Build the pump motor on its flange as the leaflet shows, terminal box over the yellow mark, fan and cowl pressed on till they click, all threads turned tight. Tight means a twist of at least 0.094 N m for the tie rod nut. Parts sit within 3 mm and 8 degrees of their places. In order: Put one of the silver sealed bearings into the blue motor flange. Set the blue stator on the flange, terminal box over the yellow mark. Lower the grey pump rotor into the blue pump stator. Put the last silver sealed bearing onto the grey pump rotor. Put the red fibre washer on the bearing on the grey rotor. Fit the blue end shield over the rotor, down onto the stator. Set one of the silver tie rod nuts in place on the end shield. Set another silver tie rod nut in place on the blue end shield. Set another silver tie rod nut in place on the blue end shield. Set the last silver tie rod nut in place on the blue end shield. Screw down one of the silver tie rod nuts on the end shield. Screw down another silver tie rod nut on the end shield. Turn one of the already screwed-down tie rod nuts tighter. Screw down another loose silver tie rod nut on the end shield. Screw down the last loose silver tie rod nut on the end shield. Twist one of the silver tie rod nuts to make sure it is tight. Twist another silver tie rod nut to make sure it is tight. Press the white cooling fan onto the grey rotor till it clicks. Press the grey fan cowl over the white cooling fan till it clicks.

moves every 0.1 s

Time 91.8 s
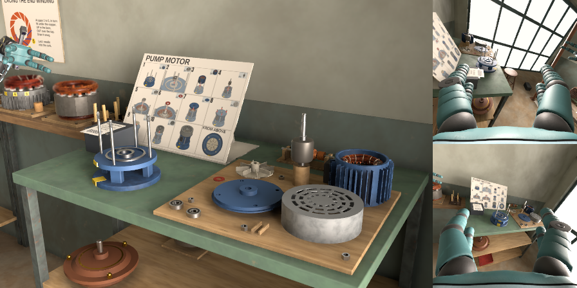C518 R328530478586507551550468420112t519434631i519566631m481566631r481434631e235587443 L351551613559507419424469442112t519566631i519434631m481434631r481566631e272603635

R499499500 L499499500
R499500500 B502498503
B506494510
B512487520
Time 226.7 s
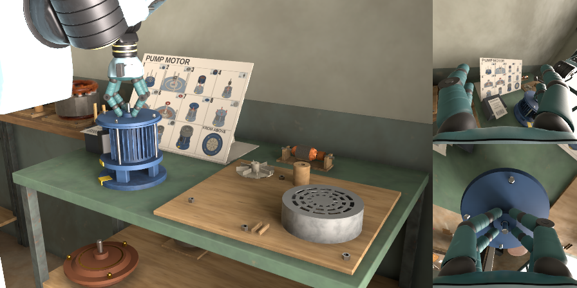C518 R442571534499600499599501487010t520488629i519514630m481519631r481482631e488482483 L369516583593507535535468412112t519566631i519434631m481434631r481566631e327568512

Rt499490502i500507500m500503500r500497500
Rt499487502i500511501m500507501r500493501
Rt499487501i500512501m500507500r500492500
Rt499490501i500510501m500506501r500493500
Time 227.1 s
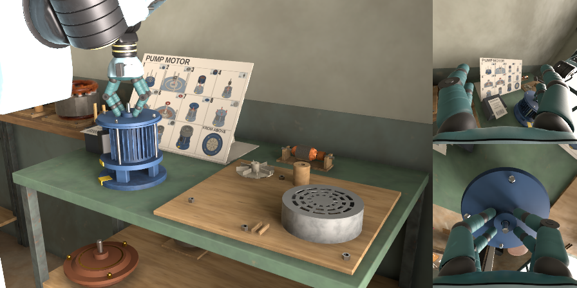C518 R442571534499600499599501488030t519476631i519523631m481524631r481476631e488482483 L369516583593507535535468412112t519566631i519434631m481434631r481566631e326568512

Ri500508500m500503500r500497500
Rt500499500
Ri500501500m500498500r500502500
Rt500505499i500492499m500492499r500507499
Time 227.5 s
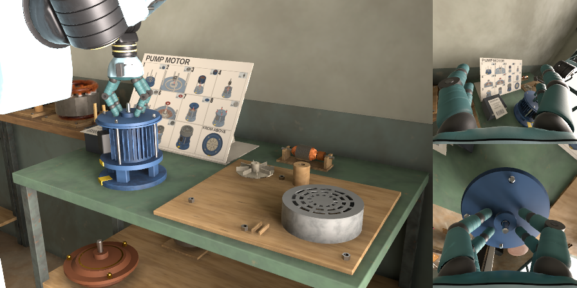C518 R442571534499600499599501488041t518472631i519529631m481527631r481473631e488482482 L369516583593507535535468412112t519566631i519434631m481434631r481566631e326568512

R500499499t500510498i500484497m500486497r500513497
Rt500513497i500479495m500482495r500518495
R500493499t500506499i500490498m500491498r500509498
R500485499t500493502i500509502m500508501r500491501e499491496
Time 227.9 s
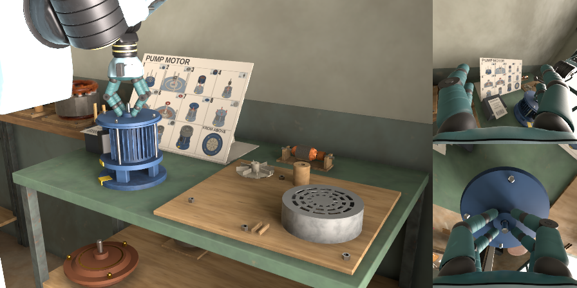C518 R442571534499600499599501488019t519482629i519517629m481518630r481481630e488482482 L369516583593507535535468412112t519566631i519434631m481434631r481566631e326568512

R500475499t500490502i500512502m500511501r500490501
R500468498t500493501i500511502
R500470498i500504501m500504501r500497501
R501481498
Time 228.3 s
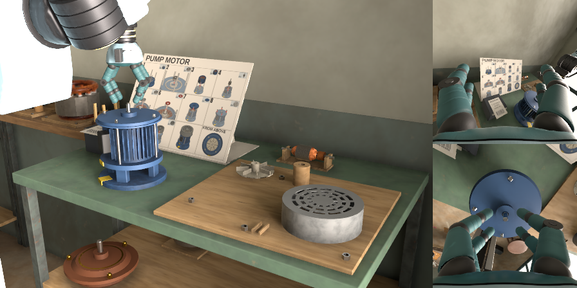C518 R442561534499600499599501488038t519473631i519527631m481528631r481473631e488477480 L369516583593507535535468412112t519566631i519434631m481434631r481566631e326568512

Rt500501500i500499500m500498500r500501500
hold
R500500499
hold
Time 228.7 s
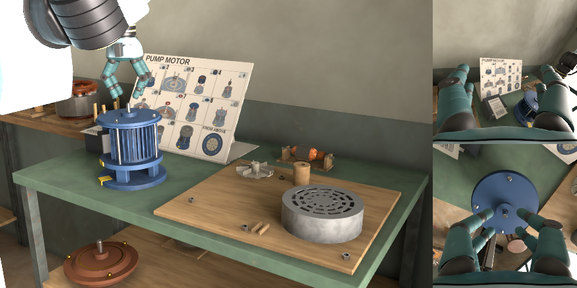C518 R442559534499600499599501488036t519474631i519527631m481526631r481474631e488476479 L369516583593507535535468412112t519566631i519434631m481434631r481566631e326568512

hold
hold
R501500498
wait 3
R511501495507497497500t500510500i500489500m500495500r500510500
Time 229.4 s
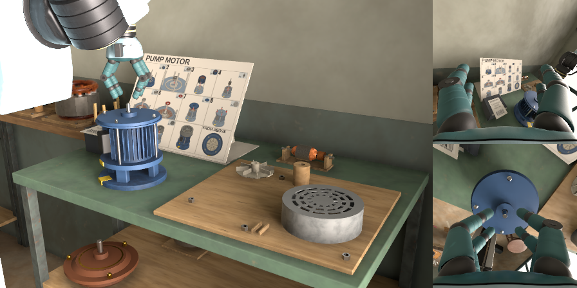C518 R442560534499600499599501488036t519474631i519527631m481526631r481474631e488476479 L369516583593507535535468412112t519566631i519434631m481434631r481566631e326568512

R523502492513494493500
R539505488518492491500t500505500i500495500m500495500r500505500
R550507485520492490500t500502500i500497500m500495500r500504500e522483463
R559511484520492490500t500501500i500498500m500495500e531494458
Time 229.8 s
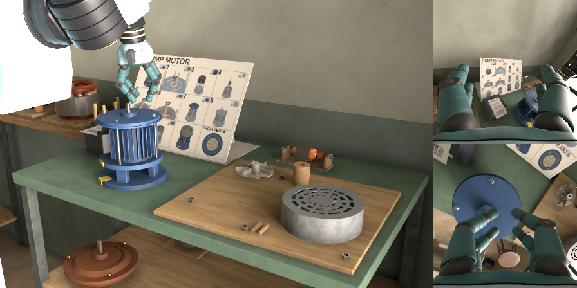C518 R454561531508598518600493495019t519483631i519518631m481520631r481482631e494472470 L369516583593507535535468412112t519566631i519434631m481434631r481566631e326568512

R563514484519492490500t500502500i500496499m500497499r500503499e541512454
R563518484517492491500t500506498i500490497m500492497r500509497e548533451
R563522485517493491500t500501500i500499500m500498500r500500501e548547446
R563526485515493490500t500499501i500502501m500500501r500498501e542556443
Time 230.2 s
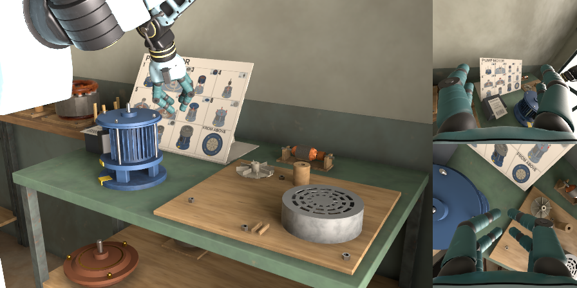C518 R473566528514592537599484501009t519487630i519512630m481515630r481487630e509479453 L369516583593507535535468412112t519566631i519434631m481434631r481566631e326568513

R562528485514493490500t500497501e533559440
R561532485511493489500e523558442
R560535484508494489500e513553447
R560537484504494489500i500501500e506546454
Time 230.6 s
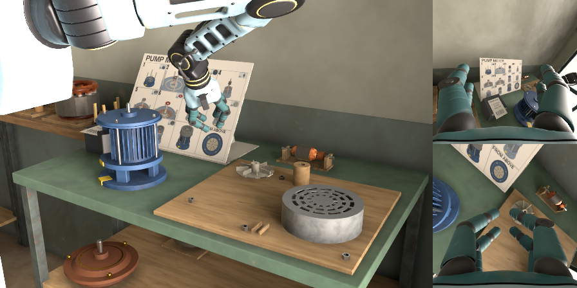C518 R496577523520582554596472507015t519484631i519515631m481516631r481484631e519499433 L369516583593507535535469412112t519566631i519434631m481434631r481566631e326568512

R559537483501493490500e500537461 Le500500501
R559536481498493491500e498525469
R559534480496493492500e497517477
R556530480494493494500e498510484
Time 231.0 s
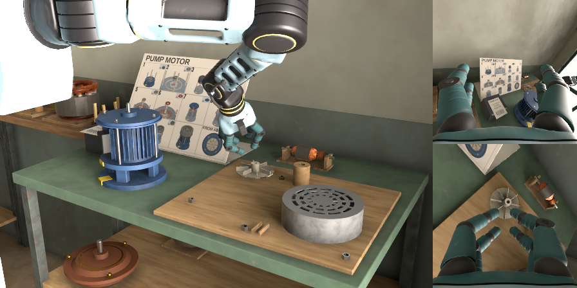C518 R517590517524580555591462516016t519484631i519516631m481516631r481484631e519509422 L369516583593507535535469412112t519566631i519434631m481434631r481566631e326568513

R550524481494493495500
R540519484496494496500
R529514488499496497500
R516509493500497498500
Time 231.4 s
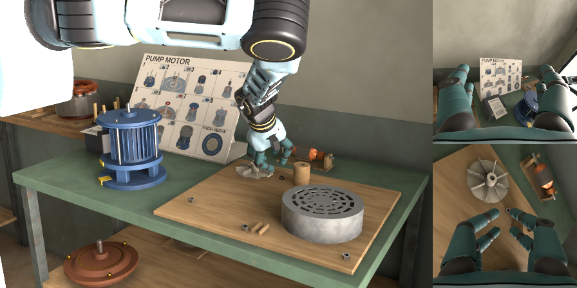C518 R532598512524582553588459525016t519484631i519516631m481516631r481484631e518511419 L370516583593507535535468412112t519566631i519434631m481434631r481566631e326568513

hold
hold
hold
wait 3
R498499500
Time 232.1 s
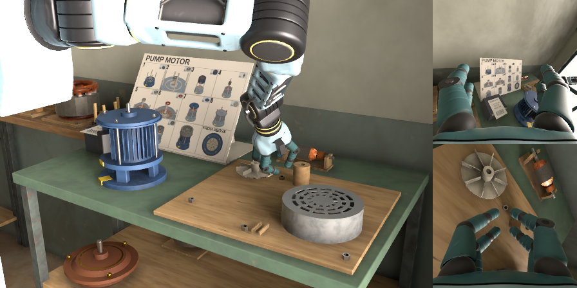C518 R534599511524581553587458526016t519484631i519516631m481516631r481484631e518511418 L370516583593507535535469412112t519566631i519434631m481434631r481566631e326568513

hold
hold
hold
hold
R502501507
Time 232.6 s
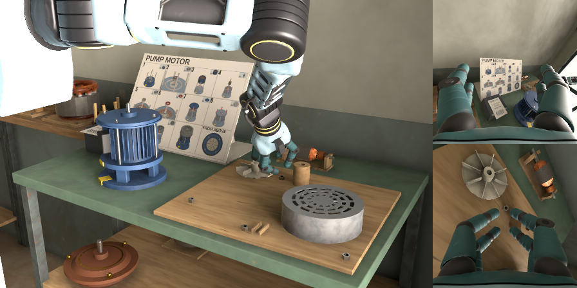C518 R533599511524581553587458526016t519484631i519516631m481516631r481484631e518511418 L370516583593507535535469412112t519566631i519434631m481434631r481566631e326568513

R506502516
R510503527
R511505532
R510510530
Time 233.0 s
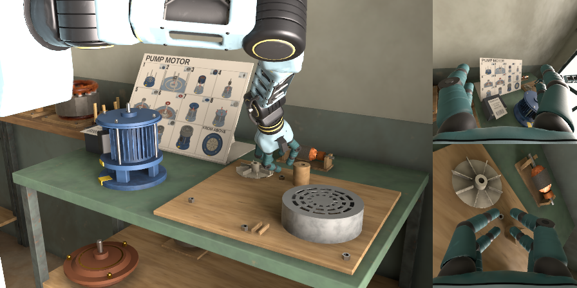C518 R536600519524582553587458526016t519484631i519516631m481516631r481484631e519512427 L370516583593507535535469412112t519566631i519434631m481434631r481566631e326568513

R507515522
R504517512
R502515504
R500510500
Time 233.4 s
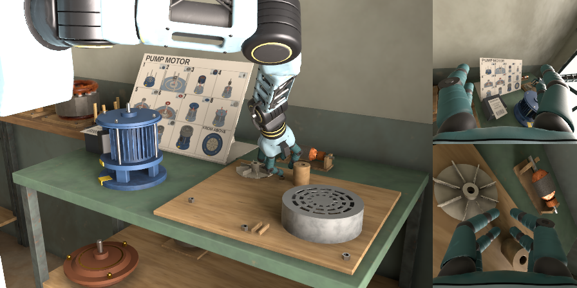C518 R538605525524581553587458526016t519484631i519516631m481516631r481484631e519514435 L369516583593507535535469412112t519566631i519434631m481434631r481566631e326568513

hold
R496503497
R493502496r500496502
R490501495r500495502
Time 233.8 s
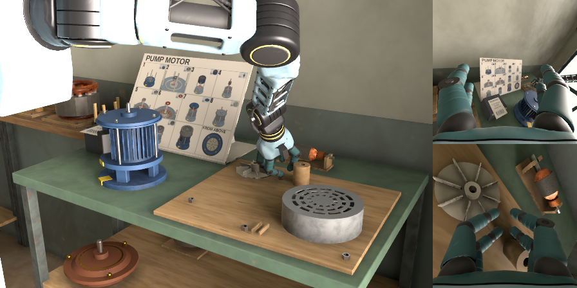C518 R538606525524581553587458526016t519484631i519516631m481516631r481489629e519515435 L369516583593507535535468412112t519566631i519434631m481434631r481566631e326568513

R488500495r500492503
R488500495r500491503
R487501495r500490503
R488501495r500490503
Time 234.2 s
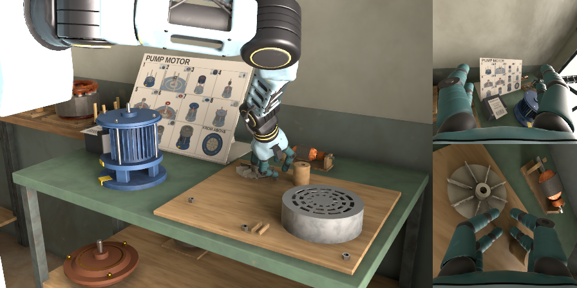C518 R534606524524581553587457526016t519484631i519516631m481516631r481488630e519516433 L369516583593507535535469412112t519566631i519434631m481434631r481566631e326568513

R487501495r500489503
R488501495r500488503
R487501494r500488503
R487502494r500487503
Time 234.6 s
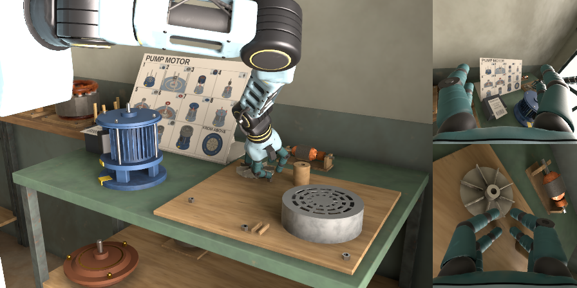C518 R530606522524581553587457526016t519484631i519516631m481516631r481487630e519516431 L369516583593507535535469412112t519566631i519434631m481434631r481566631e326568513

R487502494r500487503
R487502495r500487503
R488502495r500486504
Rr500485504
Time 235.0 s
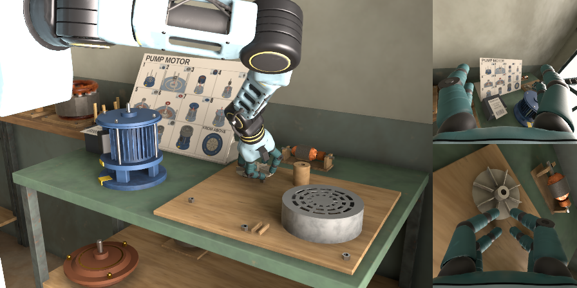C518 R525606521524581553587457526016t519484631i519516631m481516631r481487630e519517430 L369516583593507535535469412112t519566631i519434631m481434631r481566631e326568513

Rr500484504
R498502498
Rr500484504
Rr500483504
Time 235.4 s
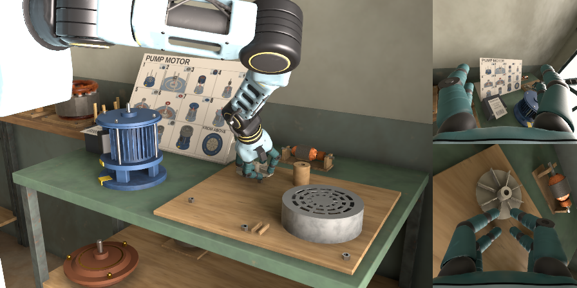C518 R525606521524581553587457526016t519484631i519516631m481516631r481486630e519517429 L369516583593507535535469412112t519566631i519434631m481434631r481566631e326568513

hold
R499500498r500483504
R499495498r500482504
R499488498
R499479499e501488495
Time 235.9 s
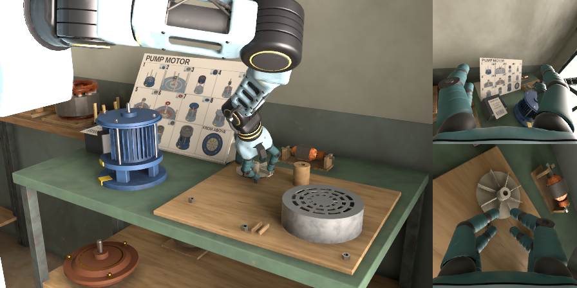C518 R524604520524581553587458526016t519484631i519516631m481516631r481477633e519516429 L369516583593507535535468412112t519566631i519434631m481434631r481566631e326568513

R500469499r500492501
R499460499r500508498
R499464499r500513497
R499477499r500513497
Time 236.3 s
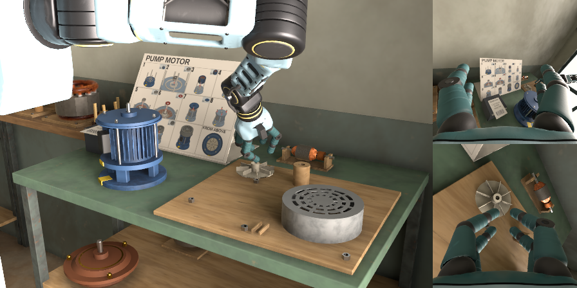C518 R524593520524581553587458526016t519484631i519516631m481516631r481476633e519511424 L369516583593507535535469412112t519566631i519434631m481434631r481566631e326568513

hold
hold
hold
hold
Rt500498501i500503501m500502501r500498501
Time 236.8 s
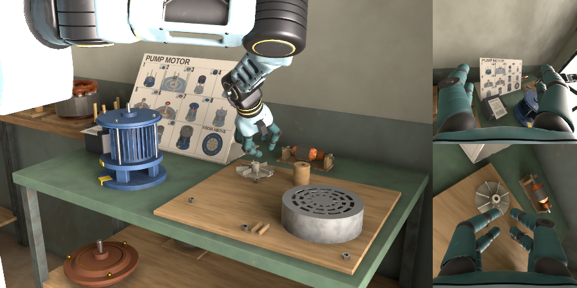C518 R524591520524581553587458526016t519484631i519516631m481516631r481484631e519510424 L370516583593507535535469412112t519566631i519434631m481434631r481566631e326568513

Rt500486504i500514504m500514504r500486504
Rt500470504i500529504m500532504r500469504
Rt500459500i500541500m500539501r500458500
Rt500467496i500534497m500536496r500467497
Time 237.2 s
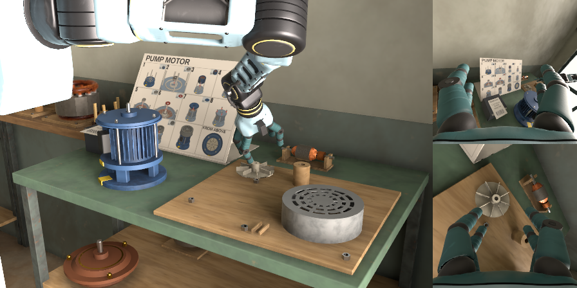C518 R524591520524581553587458526071t519455636i519542636m481542636r481457636e519510424 L369516583593507535535469412112t519566631i519434631m481434631r481566631e326568513

Rt500479495i500525495m500524495r500477495
Rr500488497
Rt500496499i500506498
Rt500499500
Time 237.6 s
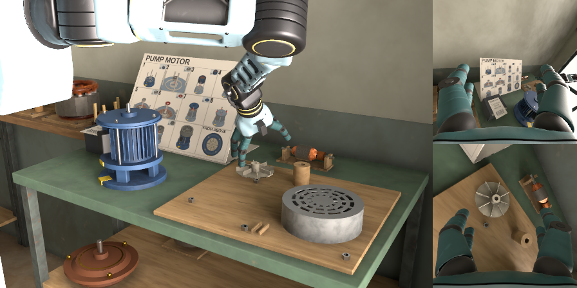C518 R524591520524581553587458526112t518434631i519565631m481565631r481435631e519510424 L369516583593507535535469412112t519566631i519434631m481434631r481566631e326568513

R500501499497502501500t500513500i500488500m500488500r500512500
R500504497491505504500t500513500m500488500r500512500
R500508495486508507500t500511500i500489500m500489500r500511500
R499512492484509509500t500511499i500490499m500490499r500510499
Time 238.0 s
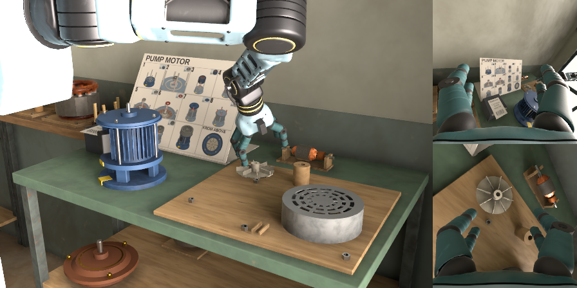C518 R525593519522588543590465524089t519448631i519553631m481554631r481446632e519510427 L369516583593507535535469412112t519566631i519434631m481434631r481566631e326568513

R499514491483509509500t500512495i500489498m500489499r500510499
R499513490483509510500t500512490i500489493m500489494r500511495
R499512490483509510500t500517483i500486486m500487487r500512488
R499512491484509511500t500514485i500484483m500484482r500517482
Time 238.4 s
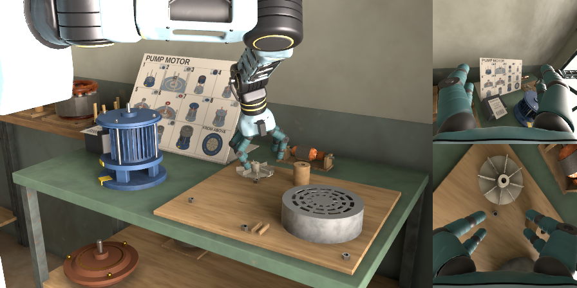C518 R524597516516596524596479521060t519464621i519540625m481541626r481459627e519509434 L369516583593507535535469412112t519566631i519434631m481434631r481566631e326568513

R500513491484509511500t500510489i500487486m500486485r500514485
R500515491485509512500t500508494i500491490m500490489r500510489
R499516492487508510500t500507497i500492494m500491494r500508493
R499517494490506508500t500503499i500493497m500492497r500508496e496507521
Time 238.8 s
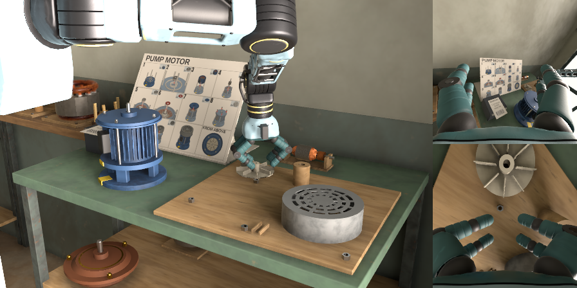C518 R524603513504600506599495513032t519477609i519525611m481525610r481474611e518512442 L369516583593507535535469412112t519566631i519434631m481434631r481566631e326568513

R499514495t500503500i500497499m500497499r500502498
Ri500497499m500497499r500504499
Rt500502499i500497498m500497498r500503498
R499500499500500500500t500501500i500499500m500499500r500501500
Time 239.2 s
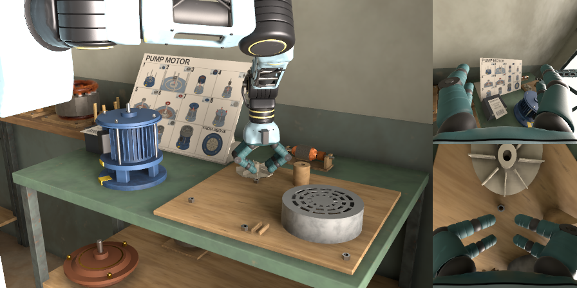C518 R524606512500600500599500510024t519480609i519520608m481520609r481479608e517513445 L369516583593507535535469412112t519566631i519434631m481434631r481566631e326569513

Ri500499500r500501500
hold
R499503499
R497510499500498500500
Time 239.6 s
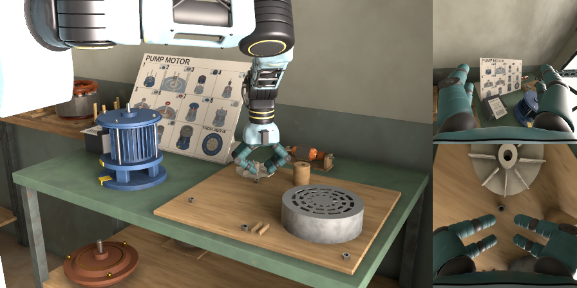C518 R524607512500600500599500510023t519480609i519520609m481521609r481480609e517513445 L369516583593507535535468412112t519566631i519434631m481434631r481566631e326569513

R495517499500496500500
R495522499500496500500
R496523499500497500500
R498520499
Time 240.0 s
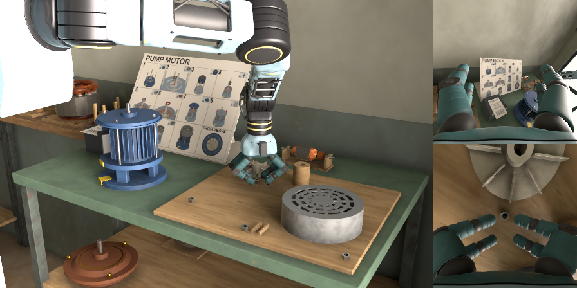C518 R522613512500600500599500514023t519480609i519520609m481521609r481480609e516516448 L369516583593507535535469412112t519566631i519434631m481434631r481566631e326569513

R499514499
R499508499
R499504498t500499500
hold
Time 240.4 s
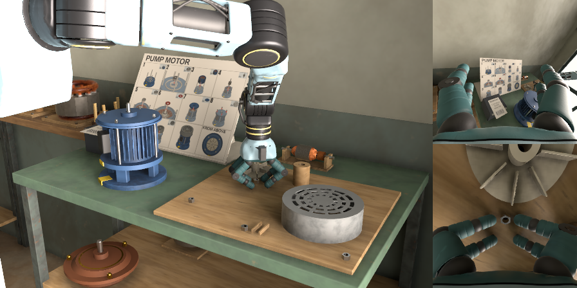C518 R522616512500600500599500514023t519481608i519520608m481520608r481480608e516518449 L369516583593507535535469412112t519566631i519434631m481434631r481566631e326568513

Rt500498501i500500501m500500501
Rr500499501
Rt500504501i500496501m500496501r500504501
hold
Rt500504501i500496501m500496501r500504501
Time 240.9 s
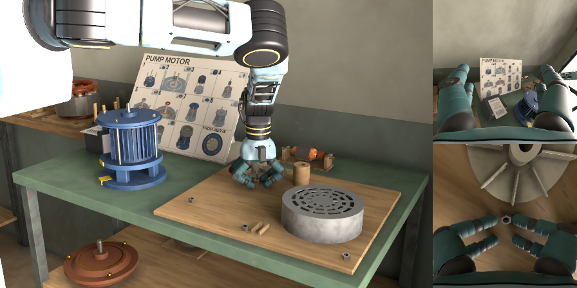C518 R522616512500600500599500514019t519483608i519518608m481519608r481482608e516518449 L369516583593507535535468412112t519566631i519434631m481434631r481566631e326569513

Rt500504501i500496501m500496501r500504501
Rt500504501i500496501m500496501r500504501
Rt500504501i500496501m500496501r500504501
Rt500499501i500501501m500496501r500504501
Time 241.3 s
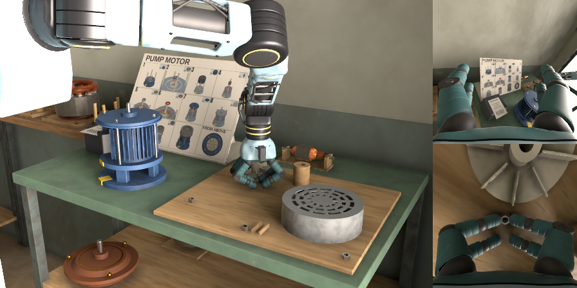C518 R522616512500600500599500514010t519488609i519514609m481514609r481487609e516518449 L369516583593507535535468412112t519566631i519434631m481434631r481566631e326569513

Ri500501500m500495500r500505500
Rm500495500r500505500
Rm500496501r500504501
Rt500499501m500496501r500504501
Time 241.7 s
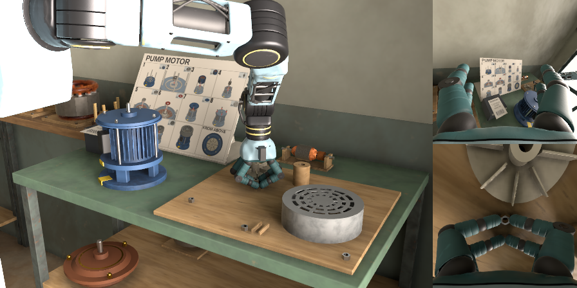C518 R522616512500600500599500514010t519487608i519514608m481507608r481493608e516518449 L369516583593507535535468412112t519566631i519434631m481434631r481566631e326569513

Rt500500501i500499500m500501500r500499500
Rt500501500i500498499m500500499r500500499
Rm500499499r500501499
hold
Ri500498500
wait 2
R497495498500497500500
R491486498500494500500
